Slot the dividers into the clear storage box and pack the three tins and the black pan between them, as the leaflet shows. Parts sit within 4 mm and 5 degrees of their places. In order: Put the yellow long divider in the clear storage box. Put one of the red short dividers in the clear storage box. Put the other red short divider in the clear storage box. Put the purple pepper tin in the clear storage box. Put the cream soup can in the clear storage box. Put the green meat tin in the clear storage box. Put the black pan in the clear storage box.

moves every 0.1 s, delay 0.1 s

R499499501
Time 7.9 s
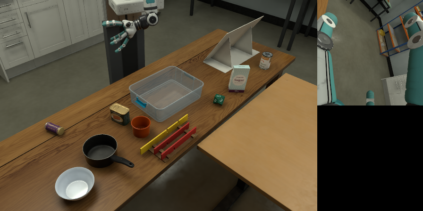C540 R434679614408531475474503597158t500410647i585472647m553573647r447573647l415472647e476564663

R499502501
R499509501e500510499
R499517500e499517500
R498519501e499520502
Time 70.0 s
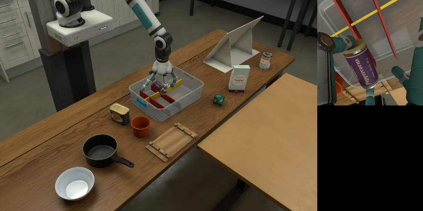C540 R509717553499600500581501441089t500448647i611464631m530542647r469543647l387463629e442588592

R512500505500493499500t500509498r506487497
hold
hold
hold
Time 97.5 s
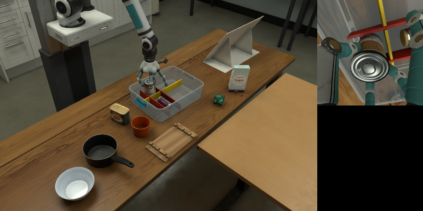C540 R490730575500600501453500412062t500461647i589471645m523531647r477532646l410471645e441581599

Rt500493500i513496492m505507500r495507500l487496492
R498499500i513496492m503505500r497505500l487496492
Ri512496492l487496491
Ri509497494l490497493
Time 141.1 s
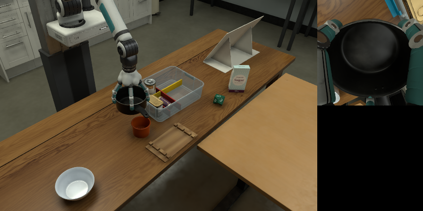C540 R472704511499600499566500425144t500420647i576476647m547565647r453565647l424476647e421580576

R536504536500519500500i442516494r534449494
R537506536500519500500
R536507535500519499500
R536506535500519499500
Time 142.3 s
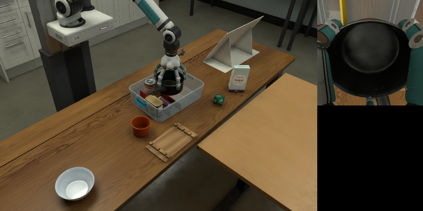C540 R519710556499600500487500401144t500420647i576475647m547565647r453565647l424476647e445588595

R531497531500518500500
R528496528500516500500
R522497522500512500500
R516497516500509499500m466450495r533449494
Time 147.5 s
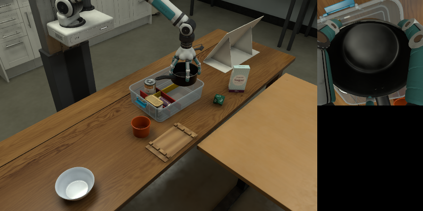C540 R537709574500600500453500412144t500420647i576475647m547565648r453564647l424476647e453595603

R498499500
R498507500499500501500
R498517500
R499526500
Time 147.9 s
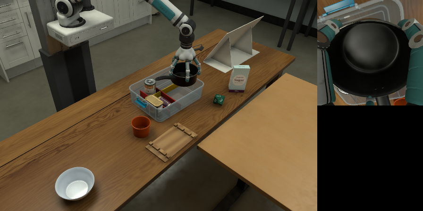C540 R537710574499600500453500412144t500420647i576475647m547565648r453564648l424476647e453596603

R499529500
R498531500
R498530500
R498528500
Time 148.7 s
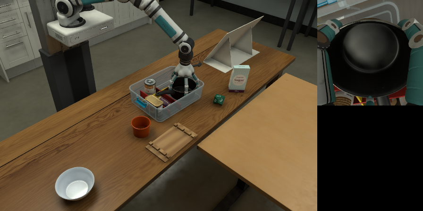C540 R537735574499600500453499412144t500420647i576475647m547565648r453564648l424476647e460611601

R499504500
R499500500
R499499500
hold
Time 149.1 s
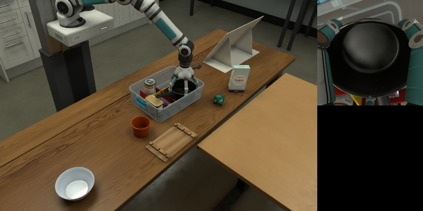C540 R537738574499600500453499412144t500420647i576475647m547565648r453564648l424476647e460613601

hold
R498498500
hold
hold
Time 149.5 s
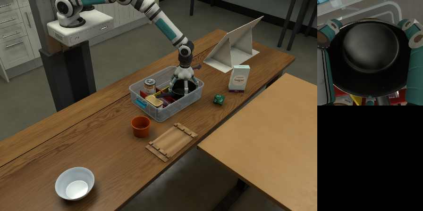C540 R537738574499600500453499412144t500420647i576475647m547565648r453564648l424476647e460614601

hold
hold
hold
hold
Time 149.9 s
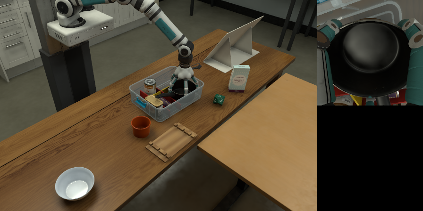C540 R537738574499600500453499412144t500420647i576475647m547565648r453564648l424476647e460613601

hold
hold
hold
hold
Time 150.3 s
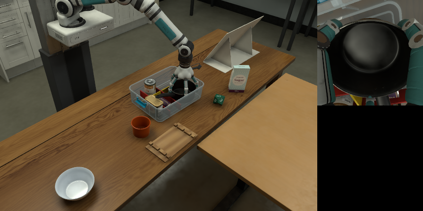C540 R537738574499600500453499412144t500420647i576475647m547565648r453564648l424476647e460613601

hold
hold
Rt499540500i443514495m469452496l561518491
hold
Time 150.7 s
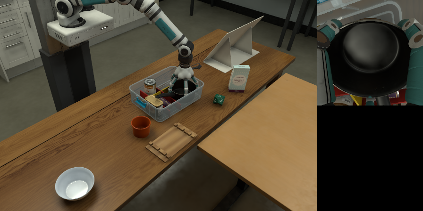C540 R537738574499600500453499412144t500420647i576475647m547565648r453564648l424476647e460613601

hold
hold
hold
hold
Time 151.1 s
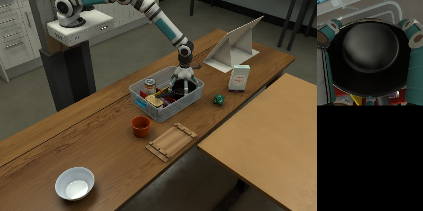C540 R537738574499600500453499412144t500420647i576475647m547565648r453564648l424476647e460613601

hold
hold
hold
hold
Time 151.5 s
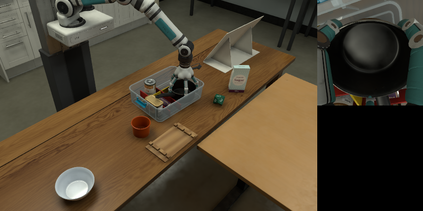C540 R537738574499600500453499412144t500420647i576475647m547565648r453564648l424476647e460613601

Rt499540500r531449494l560518492
hold
hold
hold
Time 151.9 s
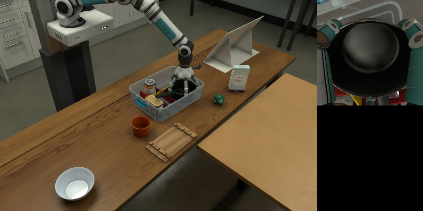C540 R537738574499600500453499412144t500420647i576475647m547565648r453564648l424476647e460613601

hold
hold
hold
hold
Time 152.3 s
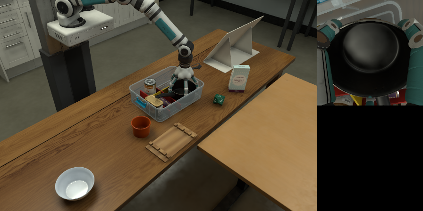C540 R537738574499600500453499412144t500420647i576475647m547565648r453564648l424476647e460613601

hold
hold
Rt499541500l561518491
hold
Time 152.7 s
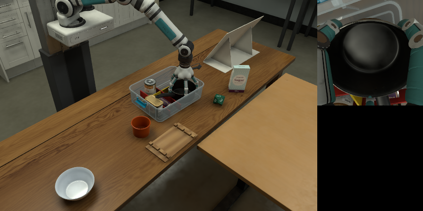C540 R537738574499600500453499412144t500420647i576475647m547565648r453564648l424476647e460613601

hold
R499499500t499521503i471507503m484475503r516473503l532509502
Rt500500499i500500501m500500501r500500501l500500501
Rt500499500i501500500m501500500r500501500l499500500
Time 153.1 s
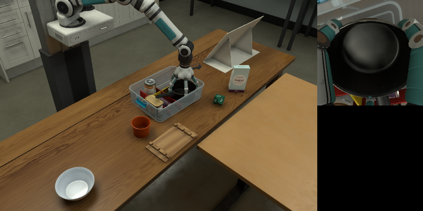C540 R537738574499600500453499412144t500420647i576475647m547565648r453565648l424475647e460614601

R498499500500501500500m500500501
Rt500500501m500499500r500499500l501500500
R498498500t500500501i500500501m500500501r500500501l500500501
Rt500498501i502499501m501501501r498501501l498499501
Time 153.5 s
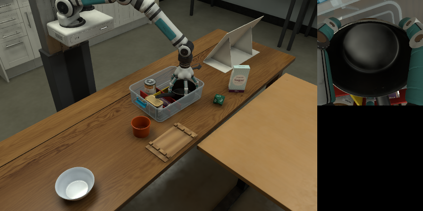C540 R537738574499600500453499412150t500417647i578474647m549567647r451567647l422475647e460613600

Rt500498500i502499501r498501501
Rt500498500m500501500
R499497500t500499500
R499488501t500501500m499500500r501500500
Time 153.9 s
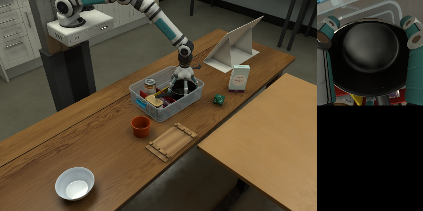C540 R537738574499600500453499412155t500415647i581473648m550569648r449569648l420474647e460613601

R499477501t500501500
R499469500i499501500r501499500
R498467500t500499500m500499500
R498466500500500499500i500500499m500499499r500500499l499500499
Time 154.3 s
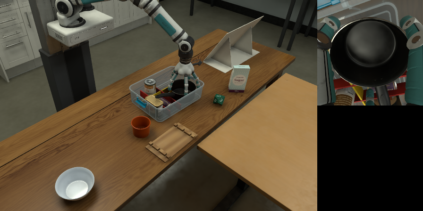C540 R537730574499600499453499412153t500416647i581473648m550569648r450568648l420474648e459608601

R496465501499500498500t500499499r500501499
R491463502498500494500i502499499m501501499r499502499l499499499
R486462504497500491500
R482463506496500488500
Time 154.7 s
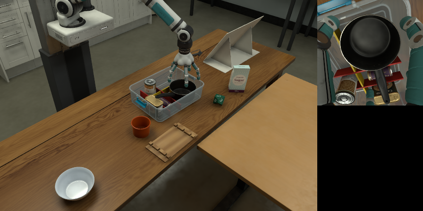C540 R536716574504600498453500412154t500415647i581474647m550568647r450568647l419474647e453595603

R479466507495500485500
R478469508494500484500
R478471507494500484500
R479475507495500485500
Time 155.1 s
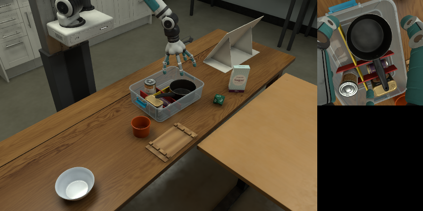C540 R528701577525596491453504412155t500414646i582473647m550569647r450569647l419473646e439575608

R481478506496500487500
R486483505496500490500
R490487503497500493500
R494493502499500496500
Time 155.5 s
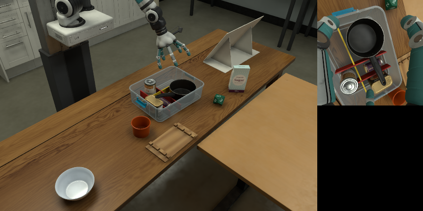C540 R522692579543589484454507412155t500414646i582473647m550569647r450569647l419473646e426565612

hold
hold
hold
hold
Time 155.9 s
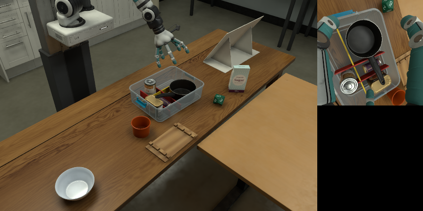C540 R521691580546587484454508411155t500414646i582473647m550569647r450569647l419473646e424563613

hold
hold
hold
hold
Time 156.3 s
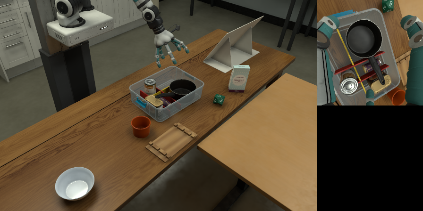C540 R521691580546587484454508411155t500414646i582473647m550569647r450569647l419473646e424563613

hold
hold
hold
hold
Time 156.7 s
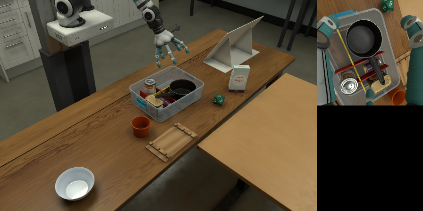C540 R521691580546587484454508411155t500414646i582473647m550569647r450569647l419473646e424563613

hold
hold
hold
hold
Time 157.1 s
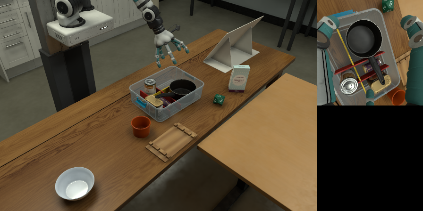C540 R521691580546587484454508411155t500414646i582473647m550569647r450569647l419473646e424563613

hold
hold
Rt500499500i503499499l497499499
Ri511497496m501502500r499501500l491497497
Rt500497501i521494490m502503500r498503500l478493490
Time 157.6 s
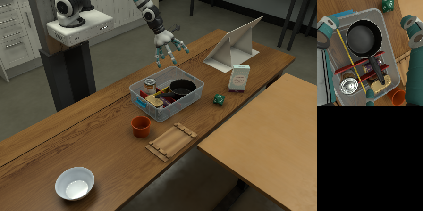C540 R521691580546587484454508411155t500414646i582473647m550569647r450569647l418473646e424563613

Rt500497501i522493488m502503500l477493488
Rt500497500i516495490r499502500l483495490
Ri510496492l490497492
Ri508497494l493498494
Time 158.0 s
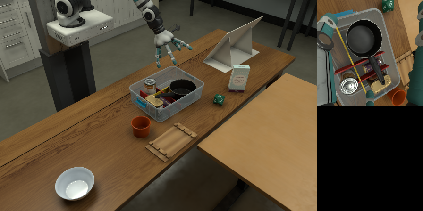C540 R521691580546587484454508411158t500410647i605466635m553573647r447572647l394466635e424563613

hold
hold
R504500495499498500500
R514501488497496500500
